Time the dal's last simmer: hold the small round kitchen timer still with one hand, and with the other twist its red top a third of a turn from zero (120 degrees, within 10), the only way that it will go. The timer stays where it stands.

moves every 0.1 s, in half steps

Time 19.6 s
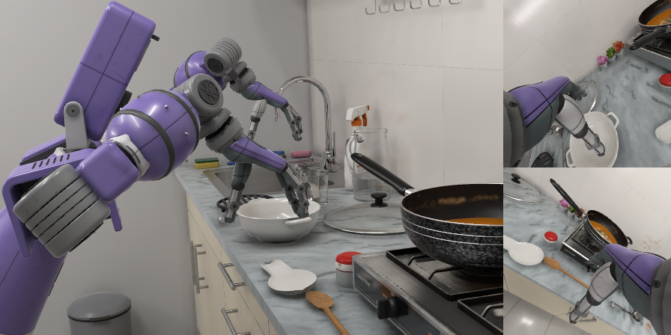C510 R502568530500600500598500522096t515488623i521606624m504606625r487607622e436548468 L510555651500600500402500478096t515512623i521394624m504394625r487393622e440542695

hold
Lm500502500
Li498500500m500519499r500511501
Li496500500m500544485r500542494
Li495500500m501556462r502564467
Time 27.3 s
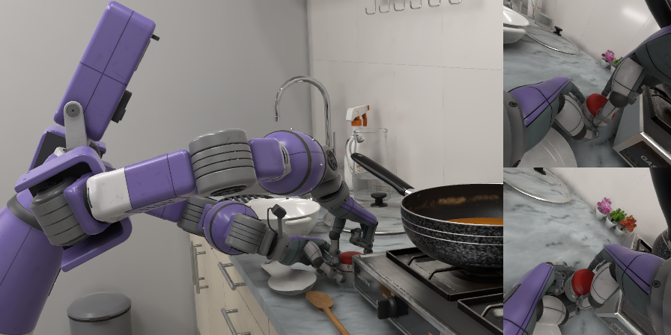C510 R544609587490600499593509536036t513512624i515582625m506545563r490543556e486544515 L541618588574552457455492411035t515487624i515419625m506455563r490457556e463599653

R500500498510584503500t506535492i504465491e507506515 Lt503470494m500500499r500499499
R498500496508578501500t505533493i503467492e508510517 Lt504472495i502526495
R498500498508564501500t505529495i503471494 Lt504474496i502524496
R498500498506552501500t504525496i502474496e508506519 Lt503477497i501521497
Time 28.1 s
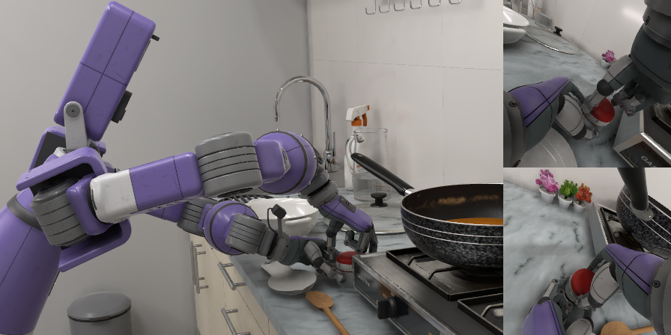C510 R544609586493599512597509477037t514511624i515582626m506545562r490543556e488546520 L541618588574552458455492411036t515488625i515419625m506455562r490457555e463599653

Rt503520497i502479497 Lt503483498i501516498
Rt501507500i500493500 Lt501494500i500505500
R500500500502500500500t500499500i500501500 L502500500500500502500t500501500i500499500
Ri500502500 Lt500501500i500499500
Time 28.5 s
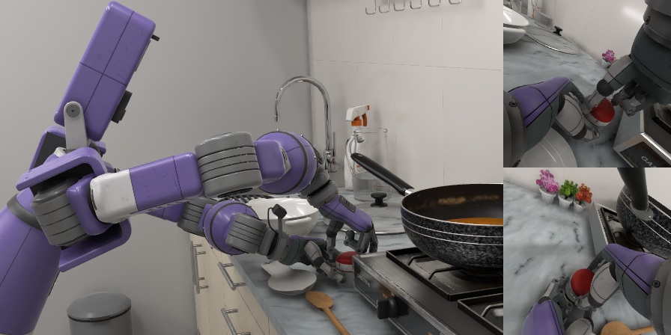C510 R544609587494599513597509477039t514510625i515584626m506545562r490543556e488546520 L541618588573553457455492411038t515490625i515417625m506455562r490457555e463599653

Rt500498500i500502500 Lt500502500i500498500
Rt500498500i500502500 Lt500502500i500498500
R500498500t500493500i500505500m500500502r500499501 L498500500t500506500i500494500m500501502r500501502
R502484498t501493500i500507500m500499506r500499505 L489492507t500508500i500493500m500501506r500501505
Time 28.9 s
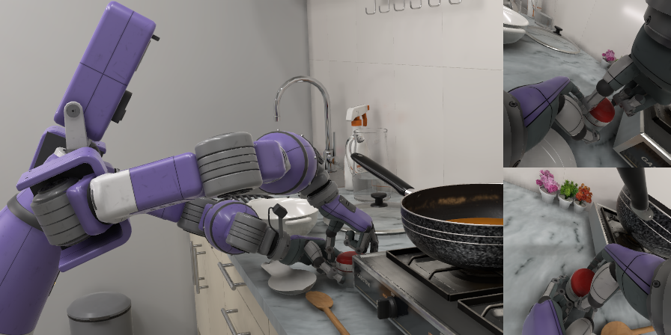C510 R544609587493599513597510477045t514506625i515588626m506545563r490542557e488546520 L541618588573553457455492411044t514494625i515413626m506456563r490457556e463599653

R503468494498500500500i500505500m500500507 L479484514t500506500m500500507r500501505
R495448487i500501500m500500506r500499505e491482489 L468472523500500498500t501502500m500500506r500501505
R486434481m500500506r500499505e484476476 L461460530m500500506r500501505
R471430469500500502500t500501500m500499505e477470466 L458450538r500501504
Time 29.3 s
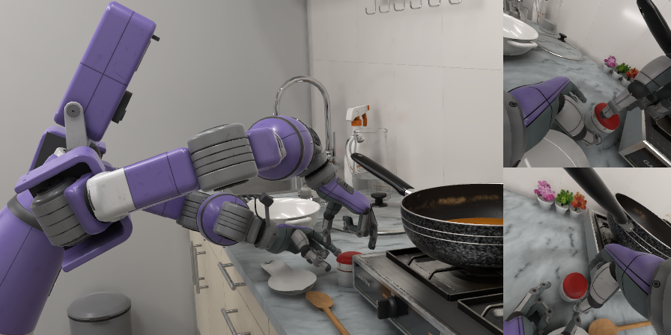C510 R543598583493599512597509477050t515502625i515591626m506544572r490541564e486542517 L534611594574552458455492411050t515497625i515409625m506456572r490459563e462599659

R455434462t500501500r500499503e470472453 L460446542m500500503r500501504
R448446459 L469448547m500500502r500501502
R447456461 L480454546e490476543
R453466467r500500501 L486462543e490478539
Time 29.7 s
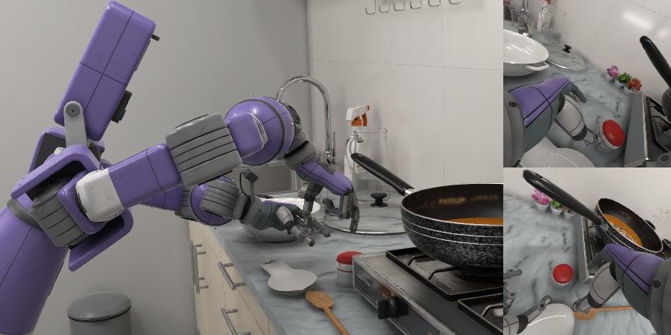C510 R532587575493599512597510477049t515503625i515591626m506544574r490540565e480537507 L528601603574552458455492411050t515497625i515409625m506456574r490460566e460595668

R462474474 L491468535e491482531
R477486484 L496482522e494492518
Le497496508
hold
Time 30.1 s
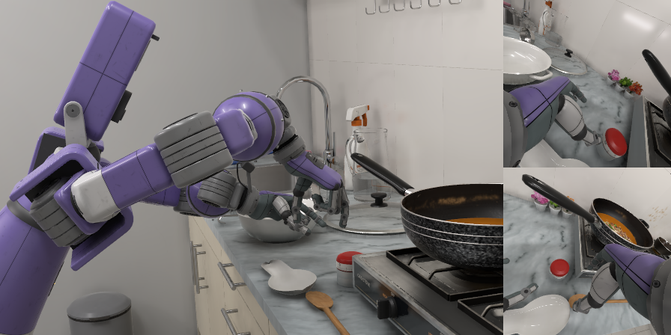C510 R528584572493599512597510477049t515503625i515591626m506544574r490540566e477536503 L527598607574552457455492411050t515497625i515409625m506456574r490460566e459592672

R502500500
hold
L500500500
L500500500498500500500
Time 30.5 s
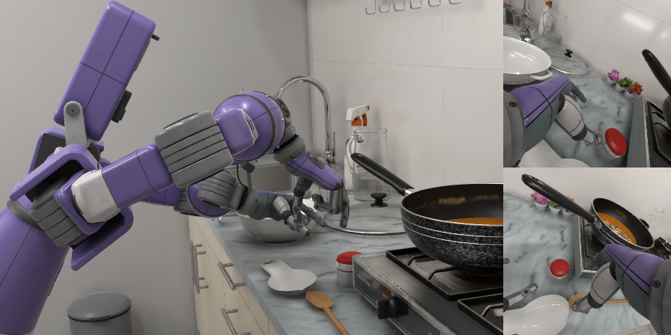C510 R528584572493599512597510477049t515503625i515591626m506544574r490540566e477536503 L527598607574552458455492411050t515497625i515409625m506456574r490460566e459592672

hold
hold
hold
hold
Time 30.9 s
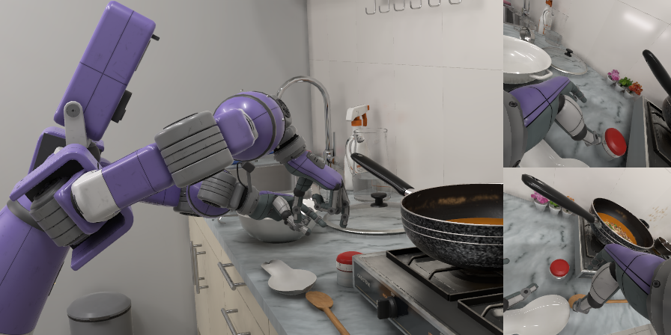C510 R528584572493599512597510477049t515503625i515591626m506544574r490540566e477536503 L527598607574552457455491411050t515497625i515409625m506456574r490460566e458592672

hold
hold
hold
hold
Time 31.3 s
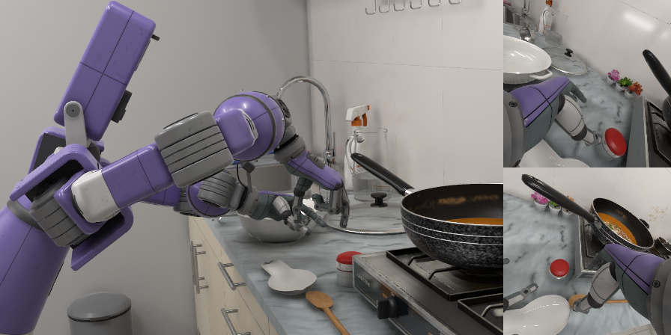C510 R528584572493599512597510477049t515503625i515591626m506544574r490540566e477536503 L527598607574552457455491411050t515497625i515409625m506456574r490460566e458592672

hold
hold
hold
hold
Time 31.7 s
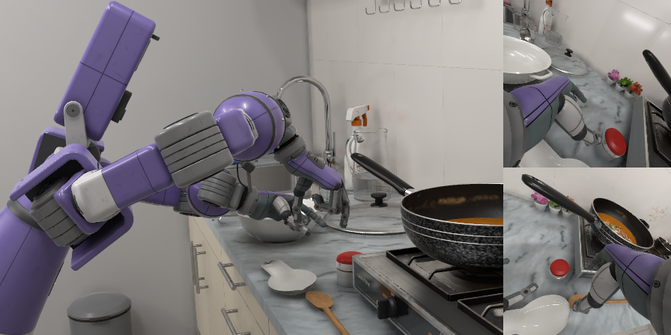C510 R528584572493599512597510477049t515503625i515591626m506544574r490540566e477536503 L527598607574552457455491411050t515497625i515409625m506456574r490460566e458592672

done
